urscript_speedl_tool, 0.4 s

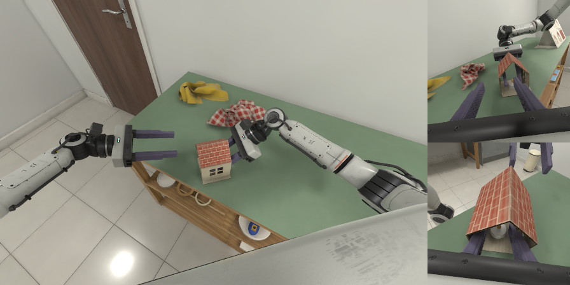R 1 546 331, -72 67 -18, -24 0 97, 48. L -137 455 349, 94 26 24, 24 0 -97, 70. Base. Head -14 52. Camera 1349, 0 79 61, 100 0 0

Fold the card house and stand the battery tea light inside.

speedl(in_tool([-0.020, -0.001, -0.069, 0.00, 0.00, 0.00]), a=5) # right
rq_move(159) # right
speedl(in_tool([0.000, 0.000, 0.000, 0.00, 0.00, 0.00]), a=5) # left
rq_move(115) # left
set_base([0.000, 0.000, 0.000])
set_head([0.00, 0.00])
